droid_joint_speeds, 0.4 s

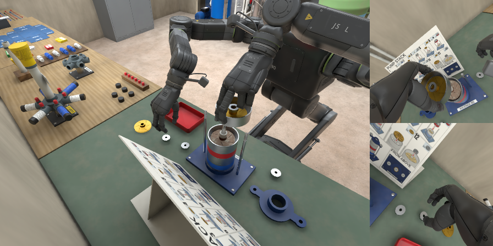R joints 107 27 -93 91 -114 67 -124, 612 -52 94, 0 0 -100, 97 23 0, 35, tips 15 22 124, 24 71 125, 6 72 126, -10 40 66, -21 39 60. L joints 132 38 -92 106 83 -93 77, 517 146 257, 0 0 -100, -98 -21 0, 84, tips 15 2 125, 24 -99 127, 5 -96 125, -10 -42 56, -22 -42 51. Torso joints 177. Camera 818 417 583, -36 -63 -69, -84 54 -5

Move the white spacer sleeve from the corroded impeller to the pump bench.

[0.29, -0.33, 0.16, -0.11, 0.24, 0.33, 0.11, 0.63, 0.000, 0.000, 0.000, 0.000, 0.000, 0.000, 0.000, 0.000, 0.000, 0.000, 0.000, 0.000, 0.000, 0.000, 0.000, 0.09, 0.42, 0.03, 0.31, 0.11, 0.04, -0.25, 0.28, 0.000, 0.000, 0.000, 0.000, 0.000, 0.000, 0.000, 0.000, 0.000, 0.000, 0.000, 0.000, 0.000, 0.000, 0.000, 0.002]
